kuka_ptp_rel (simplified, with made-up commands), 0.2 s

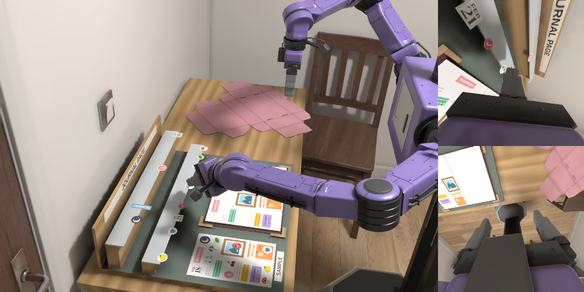R joints 143 24 58 96 106 100 -156, 459 -80 285, 0 0 -100, 0 -100 0, 94. L joints 90 56 81 83 99 34 60, 695 246 119, 64 -49 -60, 47 -37 80, 0. Torso joints 726. Base. Camera 455 1256 919, 14 -82 -55, -98 -18 2

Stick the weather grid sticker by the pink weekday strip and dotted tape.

R: PTP_REL {A1 0.03, A2 0.03, A3 0.01, A4 0.06, A5 0.00, A6 -0.01, A7 0.03}
L: PTP_REL {A1 -0.56, A2 -0.39, A3 1.60, A4 -3.81, A5 5.60, A6 13.58, A7 -20.80}
L: GRIP(0.4)
